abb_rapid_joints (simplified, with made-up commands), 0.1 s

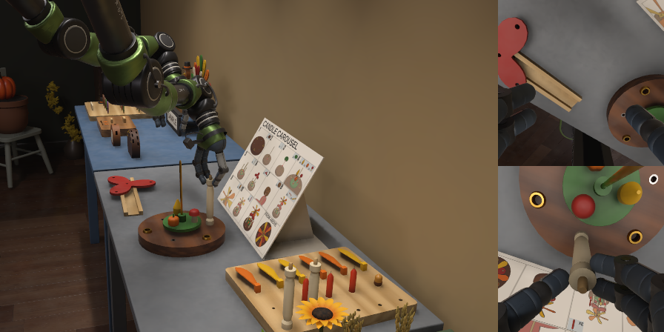R joints -24 27 56 -35 -101 -63, 570 -70 163, 0 1 -100, 6 100 1, 17, tips 0 -18 144, 12 16 145, -12 16 145. L joints 4 39 49 42 -95 92, 665 191 249, -13 -3 -99, 5 -100 3, 75, tips 0 47 145, 12 -46 147, -12 -45 147. Torso joints 826. Base. Camera -458 -1070 685, 72 61 -32, 65 -76 3
T_ROB_R: MoveAbsJ [-24.1,26.8,55.8,-35.2,-101.1,-63.3], v10, fine, tool0;
T_ROB_R: g_MoveTo 16.8;
T_ROB_R: Set_thumb [0.0,-18.1,144.1];
T_ROB_R: Set_index [11.5,15.9,145.5];
T_ROB_R: Set_middle [-11.5,15.6,145.3];
T_ROB_L: MoveAbsJ [4.5,39.2,48.8,41.5,-94.9,92.2], v10, fine, tool0;
T_ROB_L: g_MoveTo 75.2;
T_ROB_L: Set_thumb [0.0,46.8,145.4];
T_ROB_L: Set_index [11.5,-45.8,146.8];
T_ROB_L: Set_middle [-11.5,-45.3,146.6];
Set_torso [825.6];
Set_base [0.0,0.0,0.0];

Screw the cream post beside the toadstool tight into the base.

T_ROB_R: MoveAbsJ [-24.8,19.4,67.2,-39.8,-84.8,-90.9], v500, fine, tool0;
T_ROB_R: g_MoveTo 17.2;
T_ROB_R: Set_thumb [0.0,-18.3,143.7];
T_ROB_R: Set_index [11.5,15.4,145.1];
T_ROB_R: Set_middle [-11.5,16.1,145.0];
T_ROB_L: MoveAbsJ [4.5,39.2,48.7,41.5,-94.9,92.1], v10, fine, tool0;
T_ROB_L: g_MoveTo 75.7;
T_ROB_L: Set_thumb [0.0,47.5,145.4];
Set_base [0.0,0.1,0.0];
